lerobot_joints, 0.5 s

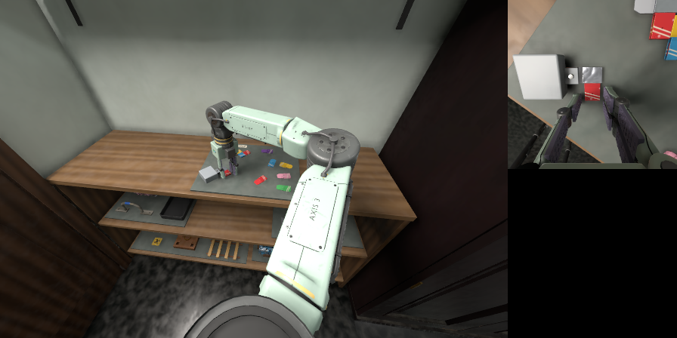R joints 37 104 -95 87 -76 86 15, 786 65 28, -1 -1 -100, 55 -83 0, 36. Torso joints 569. Camera 240 -5 526, 75 -5 -67, -6 -100 0
{"j1.pos": 37.1, "j2.pos": 104.0, "j3.pos": -95.1, "j4.pos": 87.2, "j5.pos": -75.6, "j6.pos": 86.3, "j7.pos": 15.3, "grip.pos": 30, "t1.pos": 569.3}

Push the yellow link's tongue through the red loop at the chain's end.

{"j1.pos": 40.3, "j2.pos": 105.2, "j3.pos": -92.9, "j4.pos": 84.8, "j5.pos": -74.4, "j6.pos": 88.9, "j7.pos": 5.5, "grip.pos": 30, "t1.pos": 569.3}
